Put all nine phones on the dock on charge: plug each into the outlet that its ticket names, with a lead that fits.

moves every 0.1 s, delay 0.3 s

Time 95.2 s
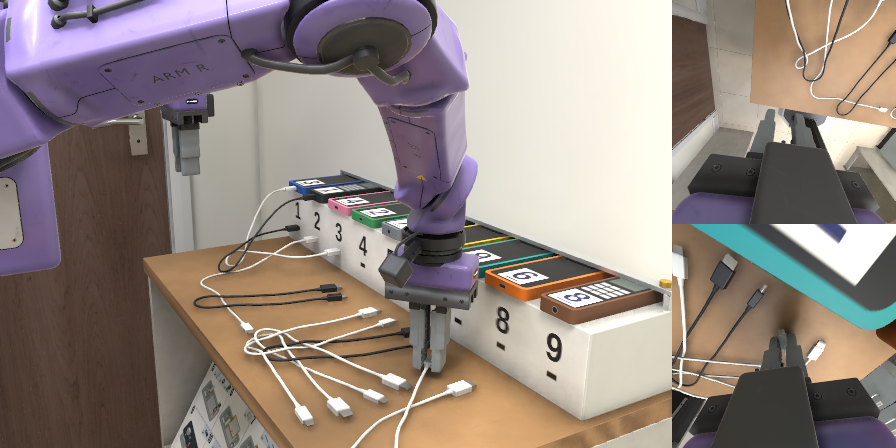C516 R527596430500600500592500461011e503496364 L441557525500600500546500411026e365471544

hold
hold
hold
R500488500e498497494
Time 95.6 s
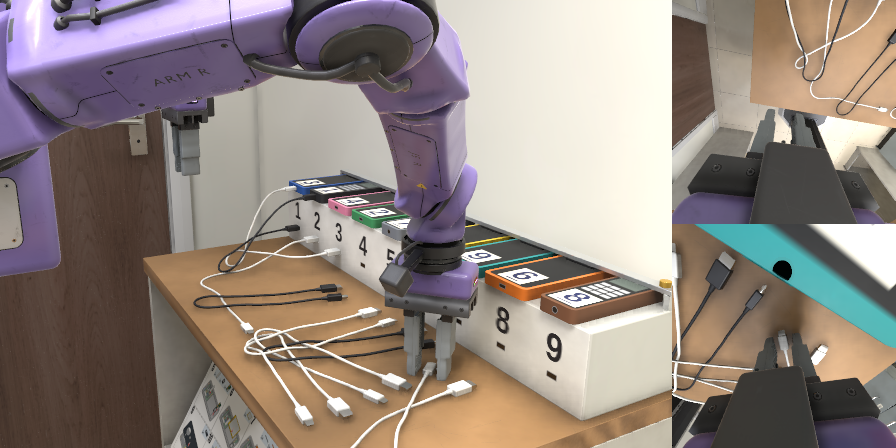C516 R527597430500600500592500462024e503496364 L441557525500600500546500411026e365471544

R500476499500501499500
R504467494502506498500
R509467488504513497500
R514476482507521496500
R517486478508525495503e488496466
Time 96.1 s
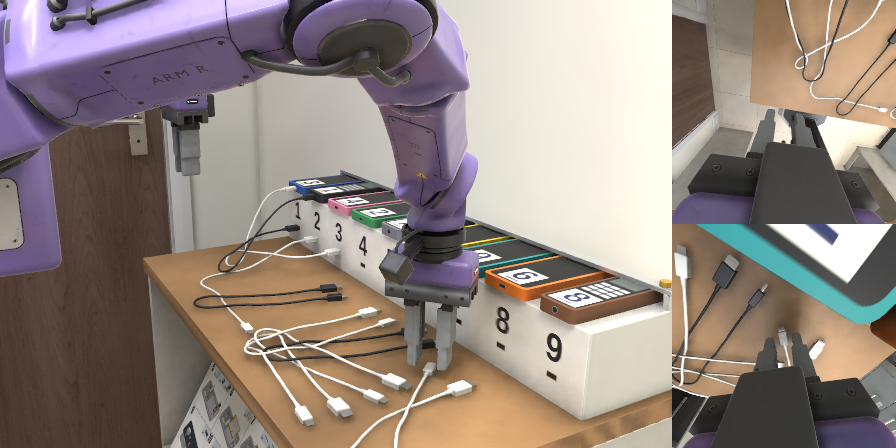C516 R528591430502600501592499460024e502493361 L441557525500600500546500411026e365471544

R517494478508525495500
R515497481507521496500
R510499488505514497500
R505499494
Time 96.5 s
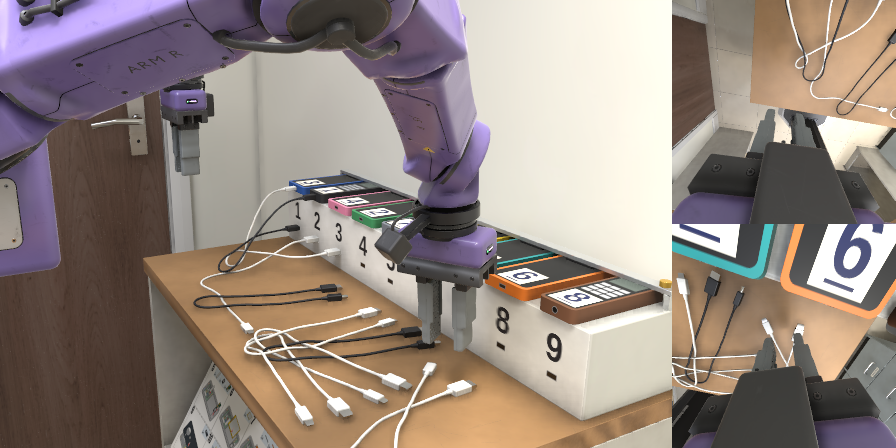C516 R533585422509599509576499435027e498491351 L441557525500600500546500411026e365471544

hold
hold
hold
R497510499500508500500
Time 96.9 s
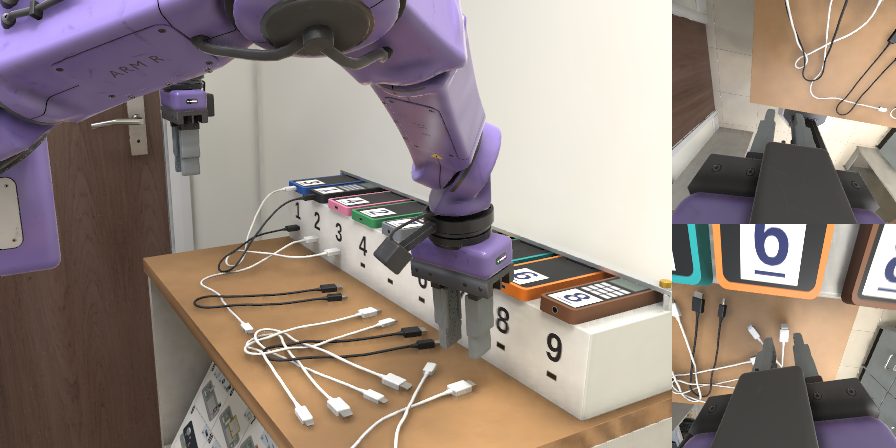C516 R535584420512599511570500428027e497491347 L441557525500600500546500411026e365471544

R494520498500516501500
R493527497500519501500
R494527497500517500500e506505511
R496524498500511500500e506508509
R497519499500506500500
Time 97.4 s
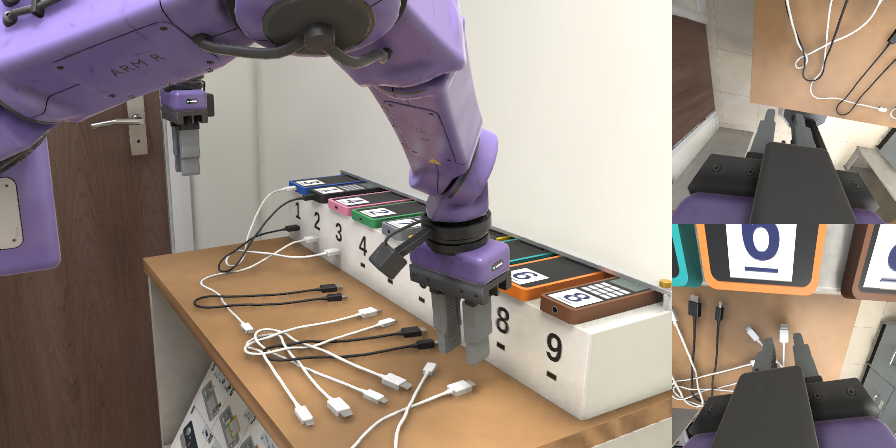C516 R534588420512599510562500421027e498491349 L441557525500600500546500411026e365471544

R499511499
R500505500
hold
R500500500500500500473
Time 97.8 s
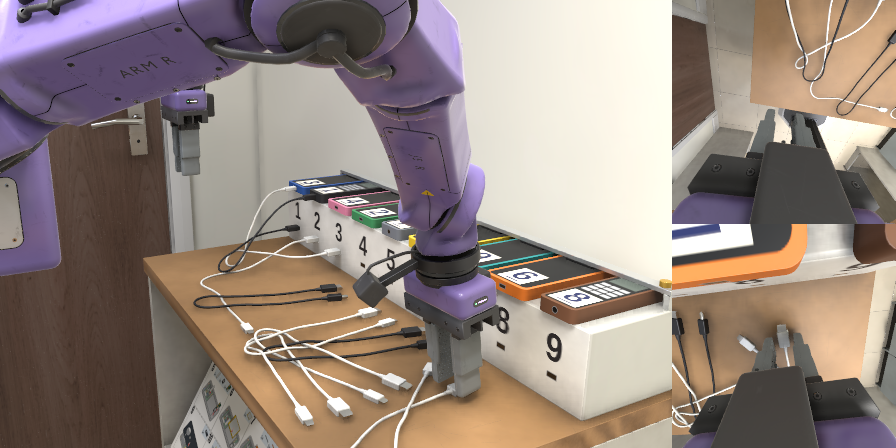C516 R533596419513599508551500414027e499493351 L441557525500600500546500411026e365471544

hold
hold
hold
hold
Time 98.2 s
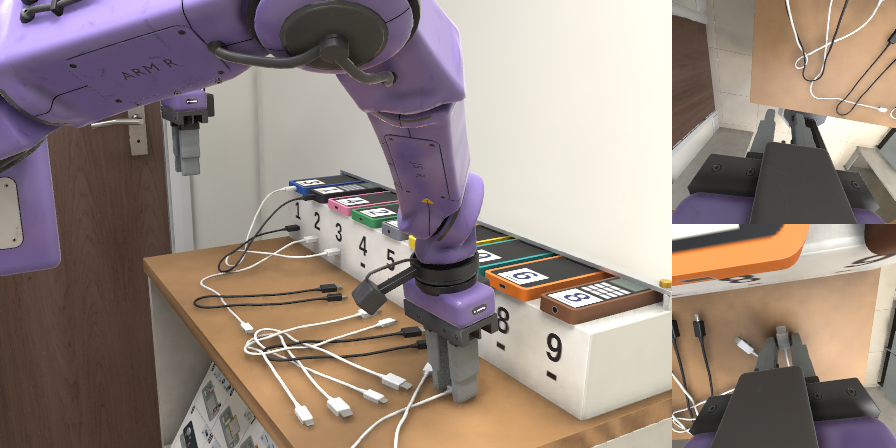C516 R533597419513599508551500414015e499493352 L441557525500600500546500411026e365471544

hold
R501485499
R505472495500501500500
R519466483500502499500
R533473472500504499500e490500478
R539490471500504499500e495508484
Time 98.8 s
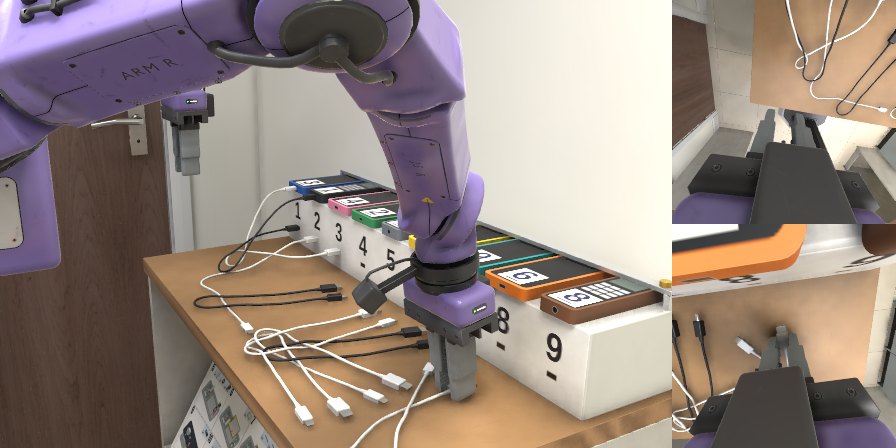C516 R533594419513599508551500414015e498492350 L441557525500600500546500411026e365471544

R536505478500504500500
R529511490
R522509500
R513504504
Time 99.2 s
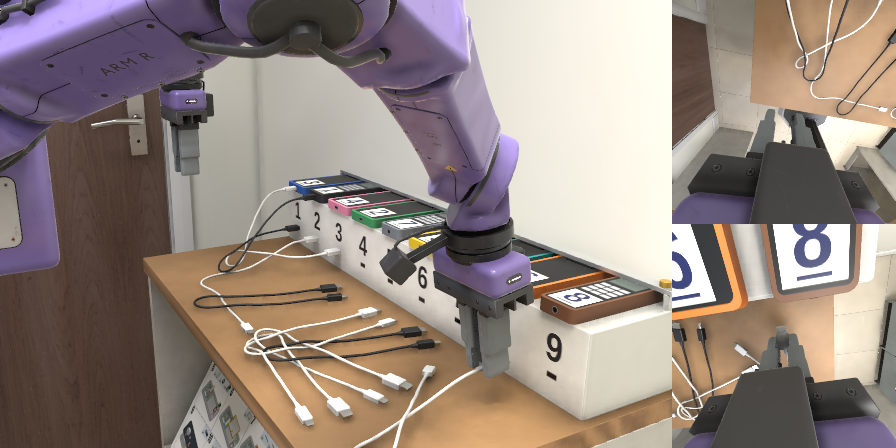C516 R543587411514599508547500412015e496493345 L441557525500600500546500411026e365471544

hold
hold
hold
hold
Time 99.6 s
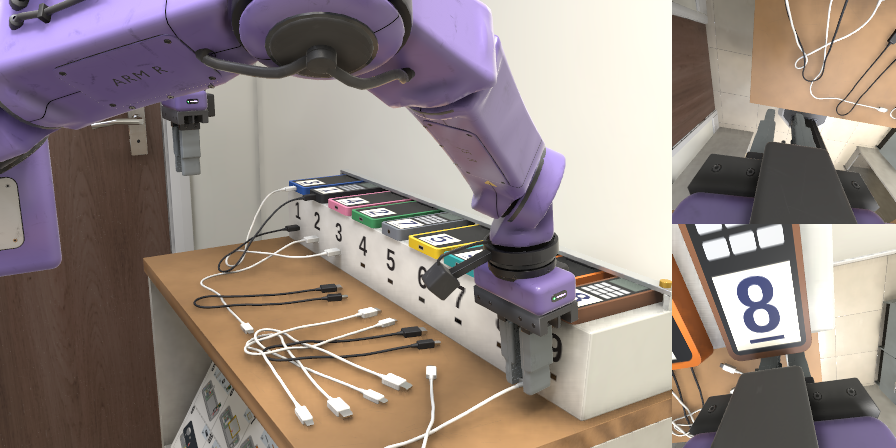C516 R550590410514599507546500411015e498494348 L441557525500600500546500411026e365471544

hold
R501500501
R502500502
R505501503
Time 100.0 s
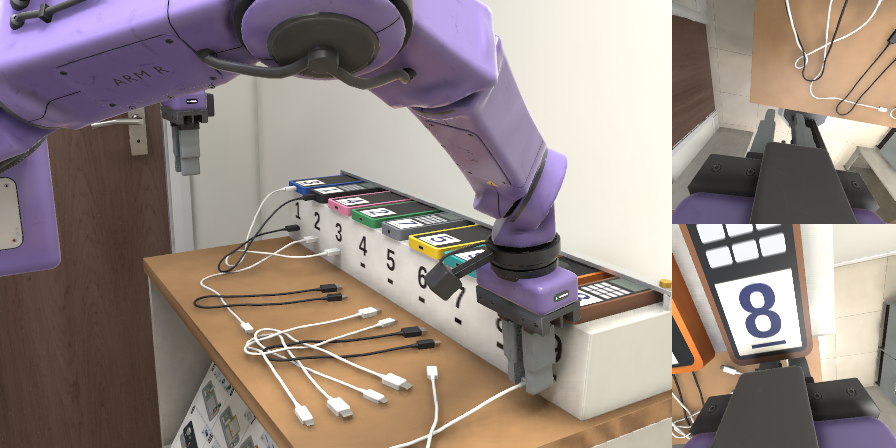C516 R551590410515599508546500411015e498494348 L441557525500600500546500411026e365471544

R507501504
R509500504
R510500505500500499500
R511500505
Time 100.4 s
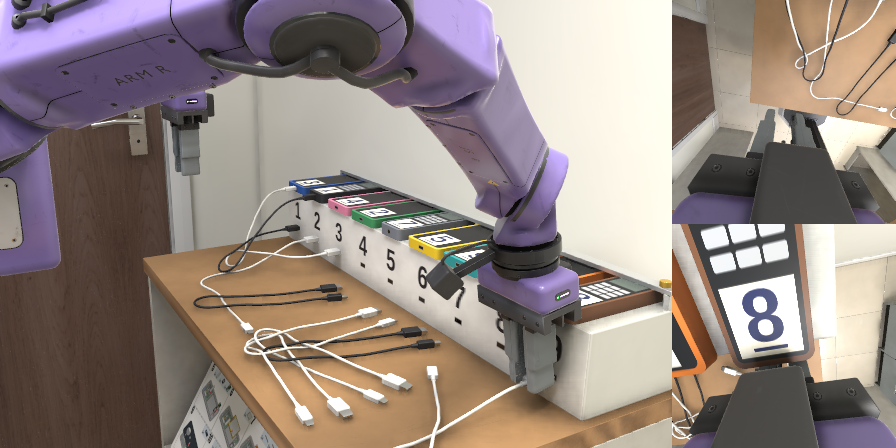C516 R551590411514599508546500411015e499494349 L441557525500600500546500411026e365471544

R512500505
R510500504
R508500503
R503500501
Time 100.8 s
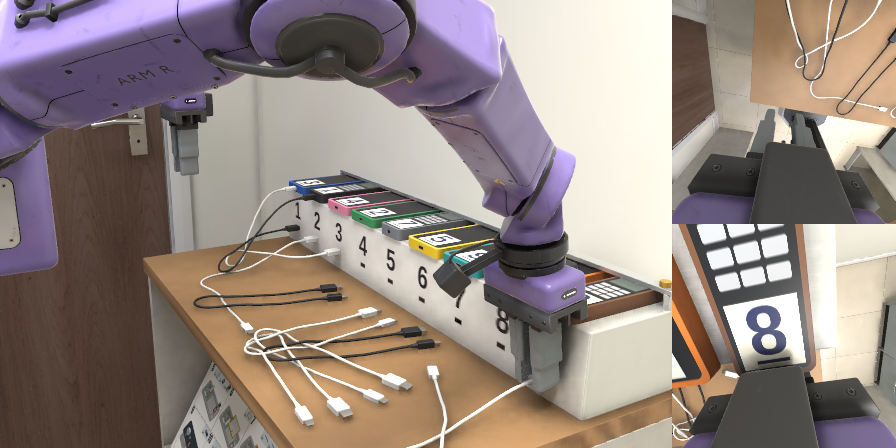C516 R553590412514599507546500411015e500495352 L441557525500600500546500411026e365471544

R499500499
R498500498
hold
hold
